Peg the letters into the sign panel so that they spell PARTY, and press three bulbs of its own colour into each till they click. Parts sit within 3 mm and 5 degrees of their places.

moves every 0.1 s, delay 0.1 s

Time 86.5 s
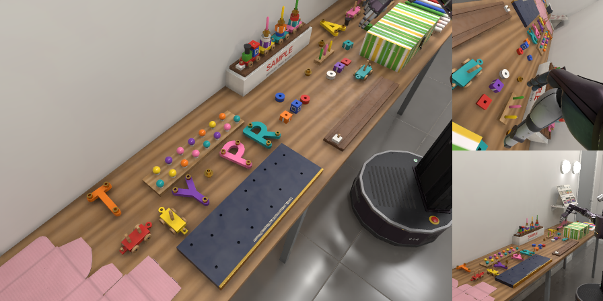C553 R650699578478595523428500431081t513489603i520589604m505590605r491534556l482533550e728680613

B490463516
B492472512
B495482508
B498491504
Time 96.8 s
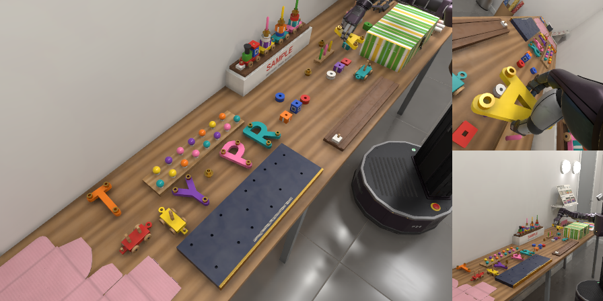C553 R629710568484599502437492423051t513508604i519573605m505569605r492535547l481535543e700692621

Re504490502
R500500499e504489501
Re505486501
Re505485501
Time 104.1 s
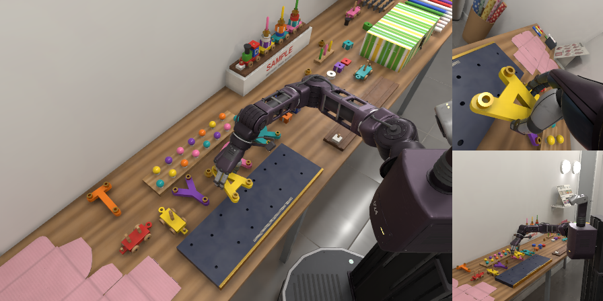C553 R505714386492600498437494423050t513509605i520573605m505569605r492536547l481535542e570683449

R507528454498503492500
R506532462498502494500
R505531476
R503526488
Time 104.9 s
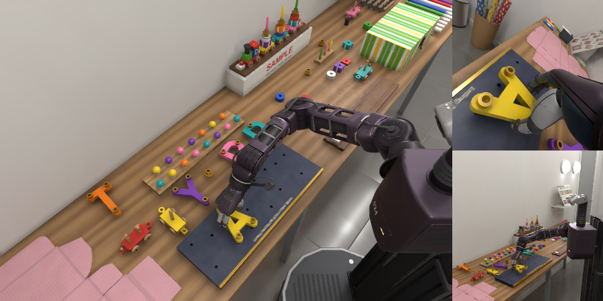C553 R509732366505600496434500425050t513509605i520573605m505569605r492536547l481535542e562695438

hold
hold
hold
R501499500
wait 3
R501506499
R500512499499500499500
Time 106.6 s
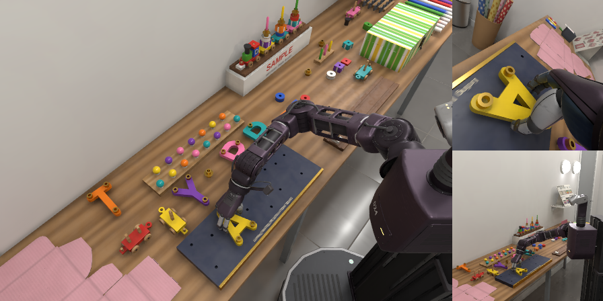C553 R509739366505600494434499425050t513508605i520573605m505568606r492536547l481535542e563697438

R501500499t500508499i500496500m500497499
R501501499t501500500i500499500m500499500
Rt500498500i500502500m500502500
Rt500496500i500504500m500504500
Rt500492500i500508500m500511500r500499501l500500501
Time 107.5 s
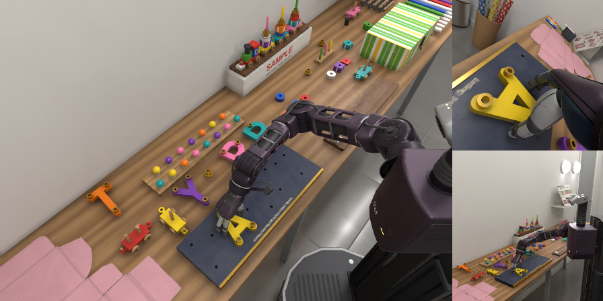C553 R509739366505600494434499425068t513499605i520580606m505580606r492535551l482534546e563698438

R501493499t500511500i500490500m500489500r500500504l500499504
R501483499i500489500
R496471503t500510500i500490500m500489500l500500501
R489463510500499502500t500501500i500499500m500499499
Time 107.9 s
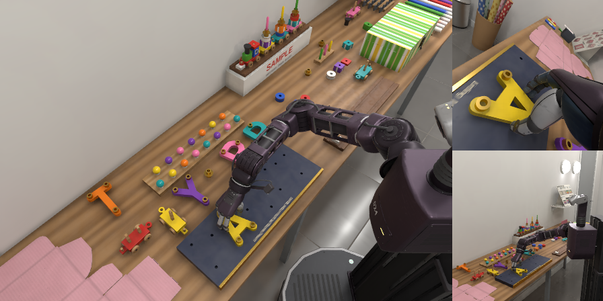C553 R509736366505600494434499425049t513509605i520570606m505570606r492534555l482533550e563697438

R479464520500498503500t500507500i500497500m500496499r500500499l501500499
R470471529500497504500t500503500m500498500r500500501l501500500
R464482534501496504500t500503500m500497500r500499500
R459490536502496503500t500499500m500499500r500500501
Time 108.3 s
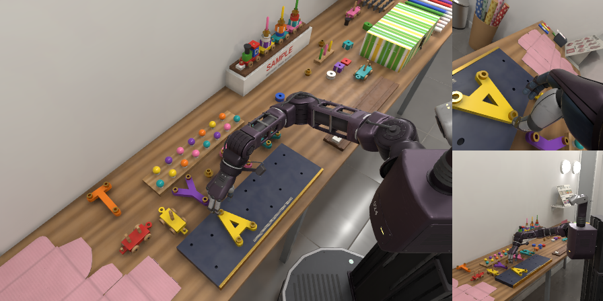C553 R500724374501600494436497423040t513513605i520566606m505566605r492534555l483533550e561691440

R458499535504496502500
R459506532504497500500
R468513525504498500500
R481519514e491501490
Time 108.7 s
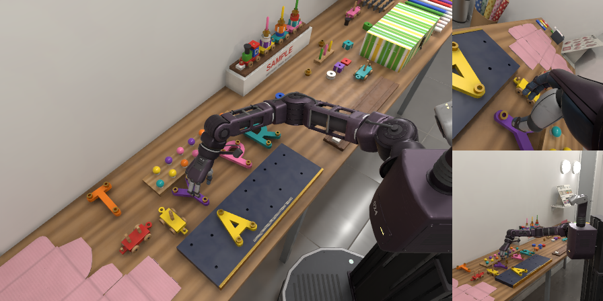C553 R484724387500600498440499420041t513513605i520566606m505565605r492534556l483533550e557688436

R493517505
R499510501
hold
hold
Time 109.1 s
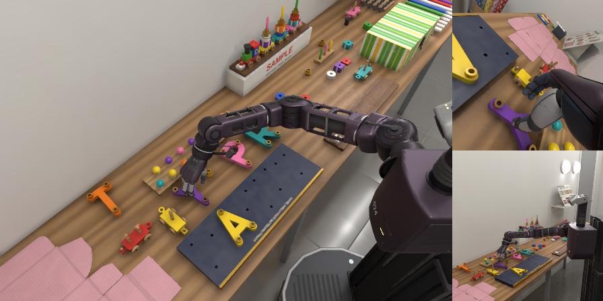C553 R481729390500600499441500420041t513513605i520566606m505565605r492534556l483533550e554689434

hold
R501509500
R501519501501501500500
R501526501
R500526500
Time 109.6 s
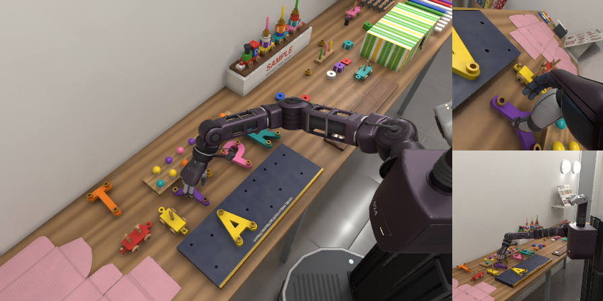C553 R481734391500600500440500420041t513513605i520566606m505565605r492534556l483533550e555690433

R500522500
R501519499
R501511499
hold
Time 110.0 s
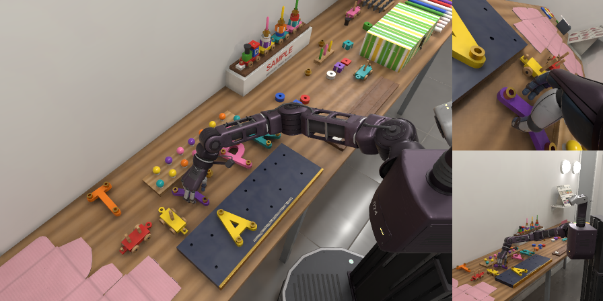C553 R480741391500600500440500420041t513513605i520566606m505565605r492534556l483533550e555694431

hold
hold
R501500499t500505500i500494500m500495500
hold
Rt500505500i500494500m500495500
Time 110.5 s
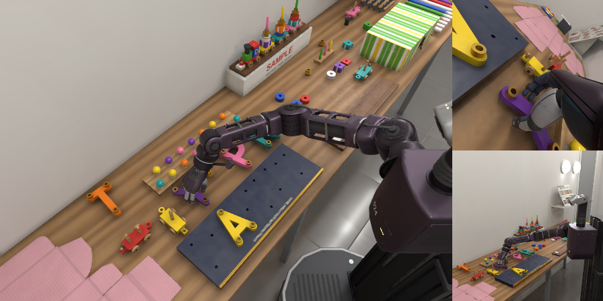C553 R480743391500600500440500420036t513515605i520563606m505563605r492534556l483533550e555695431

Rt500505500i500494500m500495500
Rt500505500i500494500m500495500
Rt500505500i500494500m500495500
Rt500506500i500493500m500495500
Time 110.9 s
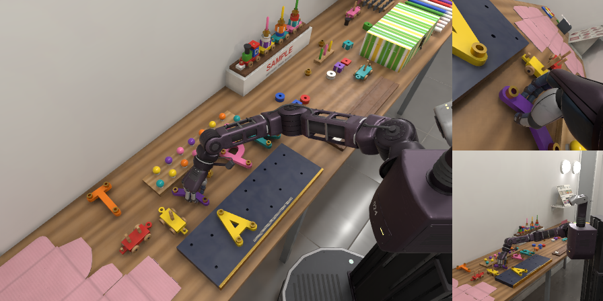C553 R480743391500600500440500420023t513521605i520555606m505557605r492534556l483533550e555695431

Rt500506500m500495500
Rt500502499i500497499m500499500
Rt500508498i499495498m500498499r500500499
Rt501514496i499493498m500496498r500500497l500500498
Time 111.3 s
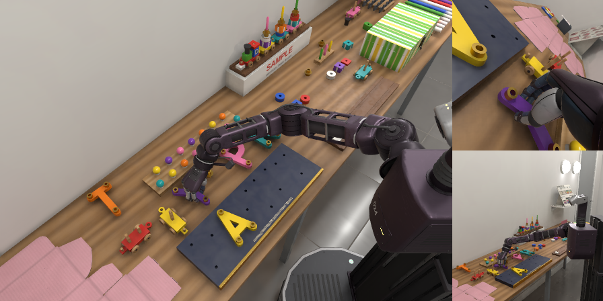C553 R480743391500600500440500420020t513521605i520553606m505554606r492534556l483533550e555695431

R501492499t501517495i498492497m500494497
R501479499l500500498
R505465501r500500498l500500498
R513456504t502515496r499500498
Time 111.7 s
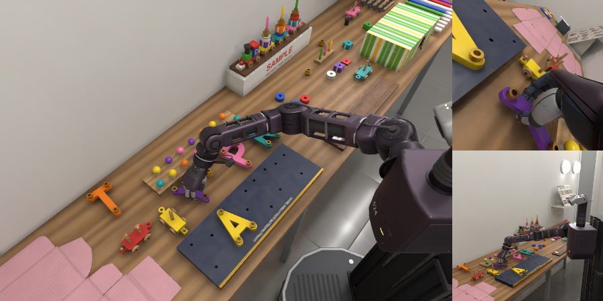C553 R480739391500600500440500420018t512523605i520553606m506554605r492534553l483533548e555693432

R525456511r499500498l500500498
R540465517500501500500
R551476522r500500498l500501498e541483540
R557484524500501499500
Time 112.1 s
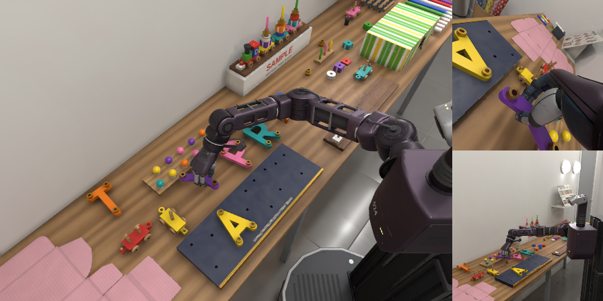C553 R491724396499600501439500421018t512523605i520553606m506554605r491534550l482533546e561688441

R559488525500501499500
R560491525500501499500t503515496r500501498l500501498
R561493526500501499500
R561496525500501499500
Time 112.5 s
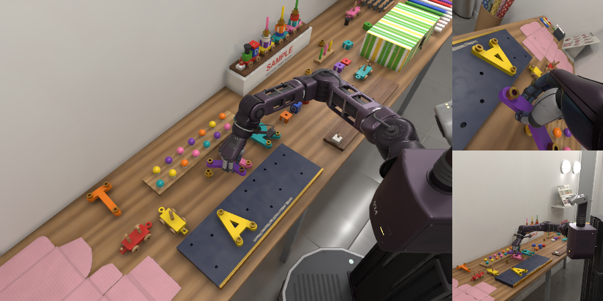C553 R509720404499600501438500421018t512523605i520553606m506554605r492534549l482534544e580680455

R561499523500501499500
R562501520500502499500r500501499
R563503516
R564503513e558449496
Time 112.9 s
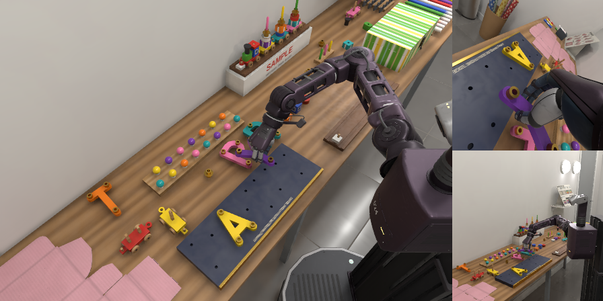C553 R535719415500600501436501423018t513523605i520553606m506553605r492535547l482535543e603666463

R561509509499501500500e551457491
R556518507499502500500
R543526504
R525529502
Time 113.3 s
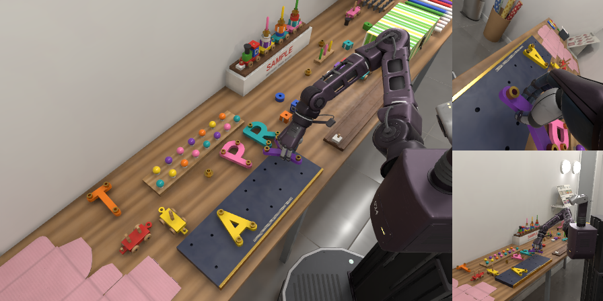C553 R557724418499600500435500424018t513523605i520553606m506553605r492535547l482535543e623649461

R510524500
R502513500
hold
hold
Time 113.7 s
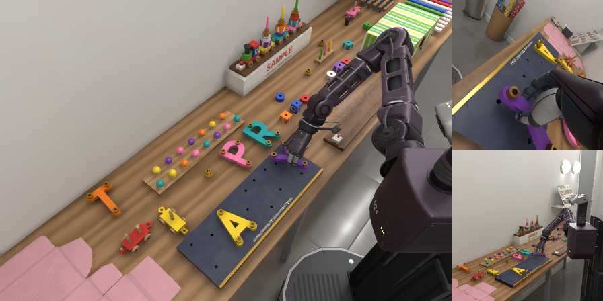C553 R562732419500600500435500424018t513523605i520553606m506553605r492535547l482535543e624648460

hold
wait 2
R498500498
hold
hold
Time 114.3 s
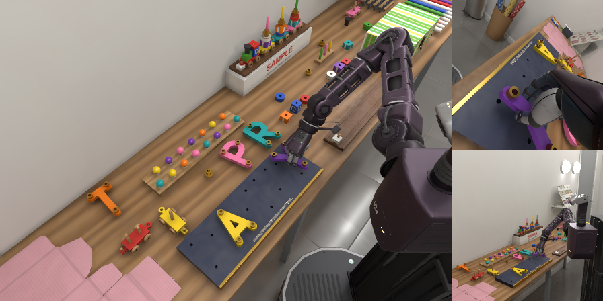C553 R562731419500600500435500424018t513523605i520553606m506553605r492535547l482535543e624649460

R499500499
hold
hold
R499505499503501502500t501515496i499492498m499494498r500501500
R500510498504501504500
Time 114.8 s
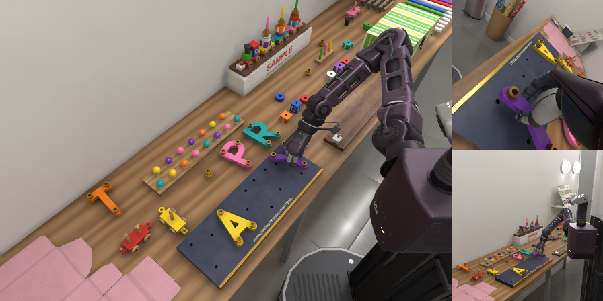C553 R561732419500600500435500424018t513523605i520553606m506553605r492535547l482535543e623649460

R500513497504500504500
R500513497502500503500
R500512497501500502500
R500511498
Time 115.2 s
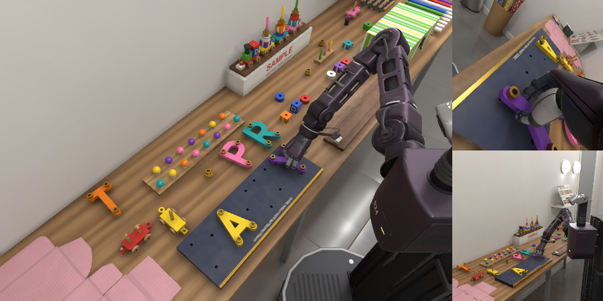C553 R561737419495600504434500425018t513523605i520553606m505554605r492536547l482535543e621649461

hold
hold
hold
R500501498t501511497i500493498m500495498
R499502499t500504499i500498499m500498499
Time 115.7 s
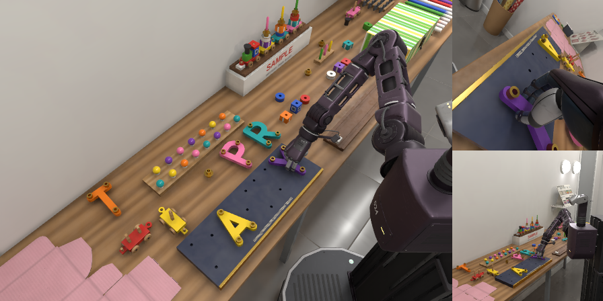C553 R561739419495600504434500425018t513523605i520553606m505554605r492536547l482535543e620651461

R499502499t500499500i500501500m500501500
Rt500497500i499504500m500503500
Rt500495500i500505500m500505500
Rt500492500i500510500m500509500r500499504l500500502
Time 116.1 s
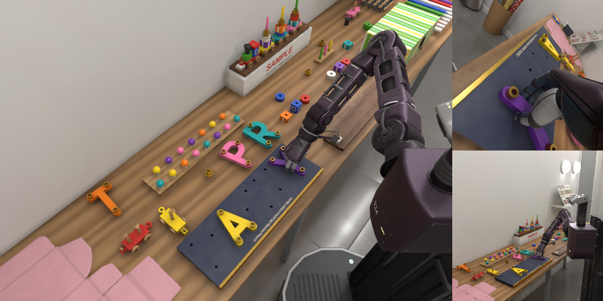C553 R561739419495600504434500425023t513521605i520556606m505556605r492536547l482535543e619652462

Rt500495500i500507500m500507500r500499503l500499503
Rr500498505l501498505
R500500498r500500503l500499503
Rr500501503l500500503
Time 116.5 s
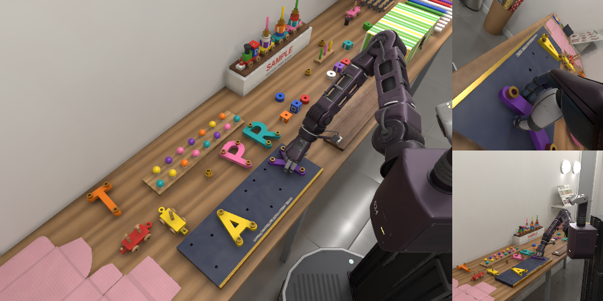C553 R561739419495600505434500425036t513515605i520563606m505563605r492534551l482533547e620652462

Rr500500502
hold
Rt500501500
Rr500499501l501500501
R500500498
hold
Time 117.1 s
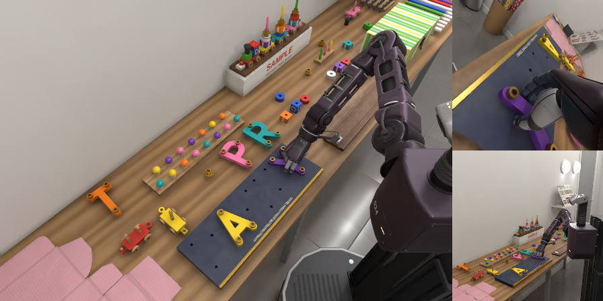C553 R561739419495600505434500425036t513515605i520564606m505564605r492534555l482533549e620652462

Rr500500501l500499501
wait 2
R500488499t500498500i500501500m500501500
R499476500
R494466507m500501500e518483494
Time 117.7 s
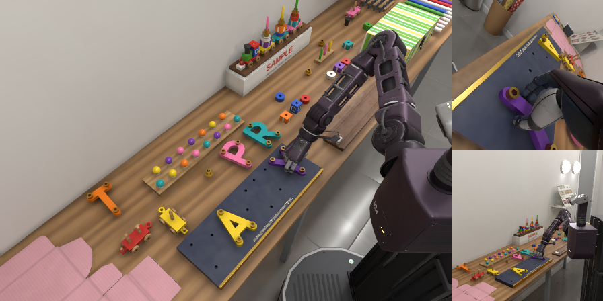C553 R561738419495600504434500425036t513515605i520564606m505564605r492534556l482532551e620651461

R486464516498499501500
R476470529496498501500
R468479539494498502500
R463488544495498500500
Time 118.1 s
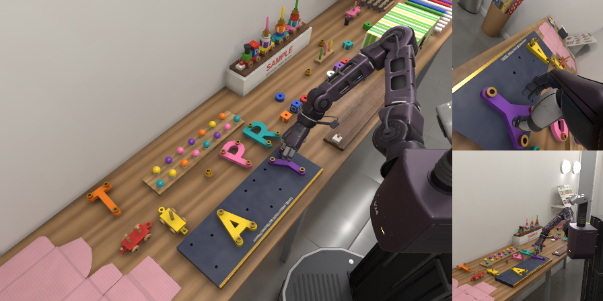C553 R557726425494600503435498424038t513514605i520564606m505565605r492534556l482532551e626647460

R461493545498498499500
R459496543501498497500
R458499541502498496500
R458504539502498496500
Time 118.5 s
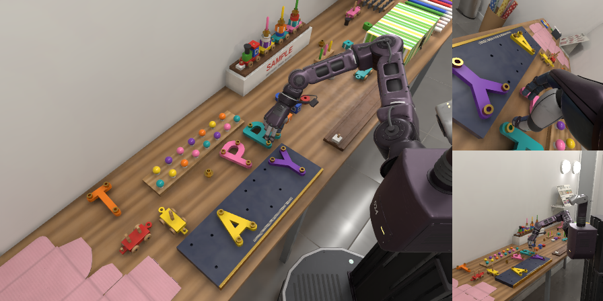C553 R543722441495600498437495422039t513514605i520564606m505565605r492534556l482532551e619656462

R461509535502499496500
R472516524
R485520512
R496516503
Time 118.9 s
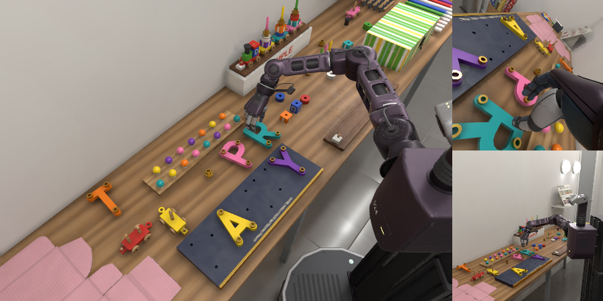C553 R530724454499600499439499421039t513514605i520564606m505565605r492534556l482532551e604666463

R500508500501500500500
hold
hold
hold
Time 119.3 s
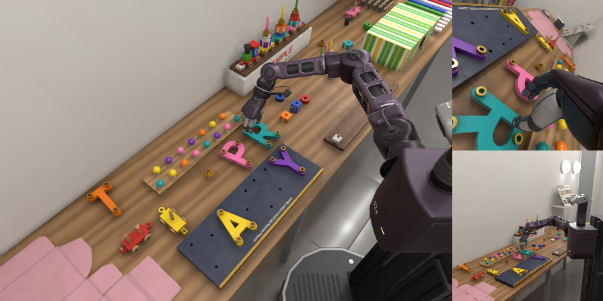C553 R527729456500600500439500421039t513514605i520564606m505565605r492534556l482532551e602668463

R500509500
R500518501
R500525501
R500526501
R501523500
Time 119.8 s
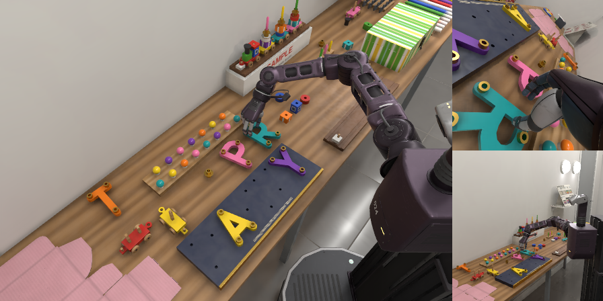C553 R527735456500600500439500421039t513514605i520564606m505565605r492534556l482532551e600670462

R500519499
R500512499
R500505499
hold
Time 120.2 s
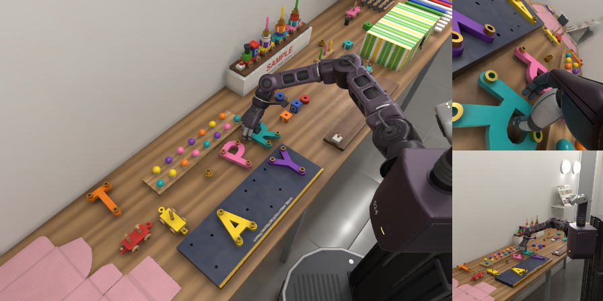C553 R527742456500600500439500421039t513514605i520564606m505565605r492534556l482532551e598673462

hold
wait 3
R500498499
hold
hold
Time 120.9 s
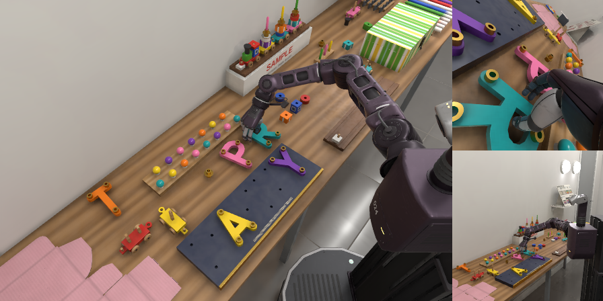C553 R527743456500600500439500421039t513514605i520564606m505565605r492534556l482532551e598673462

hold
R501500499t500506500i500493500m500495500
R501501499
Rt500506500i500493500m500495500
Rt500506500i500493500m500495500
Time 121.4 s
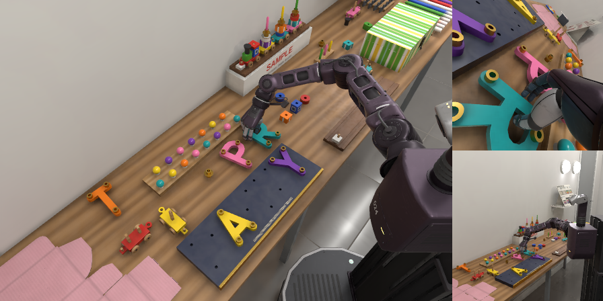C553 R527743456500600500439500421030t513518605i520559606m505561605r492534556l482532551e598672462

Rt500505500i500493500m500495500
Rt500505500i500492500m500495500
Rt500500499i500498499m500495500
Rm500495500
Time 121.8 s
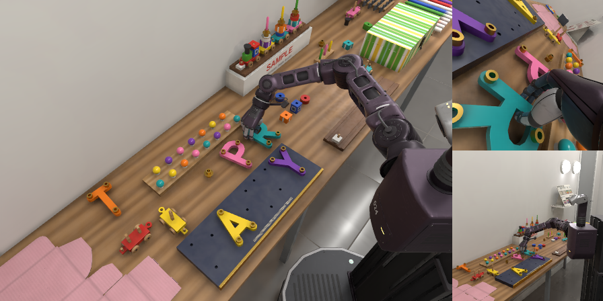C553 R527743456500600500439500421020t513522605i521553607m505555605r492534556l482532551e598672462

Rt500503499i499497499m500499500
R500493499t501510498i499493499m500499499r500500499l500500499
R500481499t501515497i499491498m500497498r500500497l500500498
R500467498t501518496i498490497m500494497l501500498
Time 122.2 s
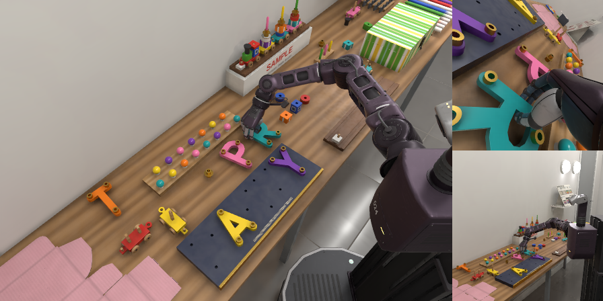C553 R527742456500600500439500421019t513521605i520552606m505553606r492534555l482532550e598672462

R499456495i498490497r500500497l501500498
R498454484l501500498
R496458472r500500498l501500498
R494469457t503516495r500500498l500500498
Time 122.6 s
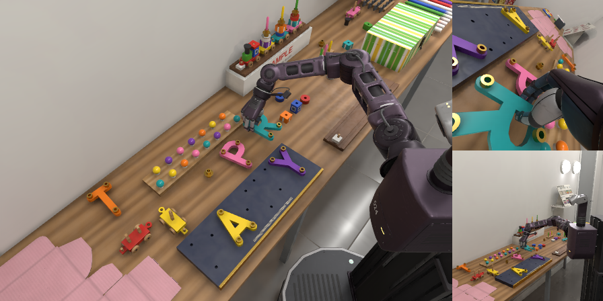C553 R527728455500600500439500421017t512523605i520552606m506553605r492534552l483533548e602668463

R493482447500501500500
R491492440r500500498l500500498
R491497439500502500500
R491498438
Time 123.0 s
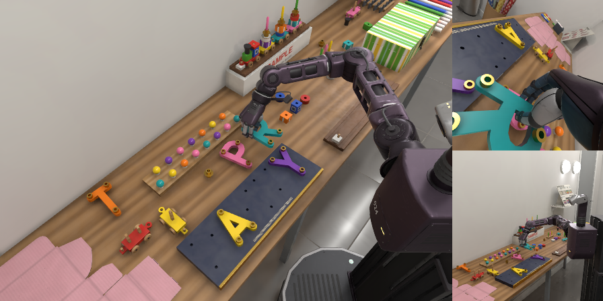C553 R525720437500600501438501421017t512523605i520552606m506553605r492534550l482533545e602667463

R491498438r499501499l500501499
R491498437499501500500
R491498438e469513492
R491499439499502500500
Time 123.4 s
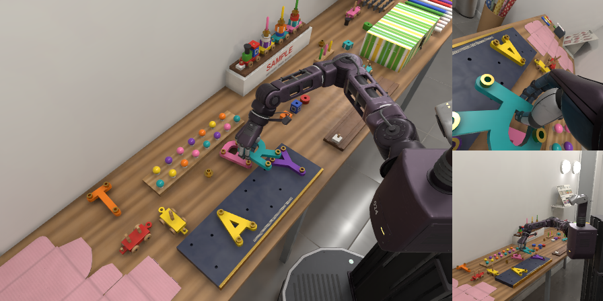C553 R521719414500600501437501422017t512523605i520552606m506553605r492534548l482533544e594672461

R491500439r500501499l500501499
R492508443
R493520450500501500500
R496529464
